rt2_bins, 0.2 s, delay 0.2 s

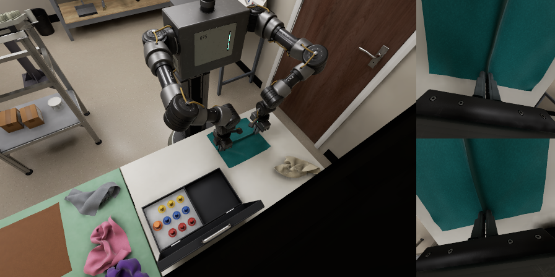R 447 -116 854, 0 0 -100, 100 0 0, 4. L 446 118 854, 1 0 -100, -100 0 -1, 4. Base. Camera 896 -499 1835, -46 30 -84, 49 87 5

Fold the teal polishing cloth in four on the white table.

0 127 128 128 128 128 128 255 128 128 127 128 128 128 255 128 128 128
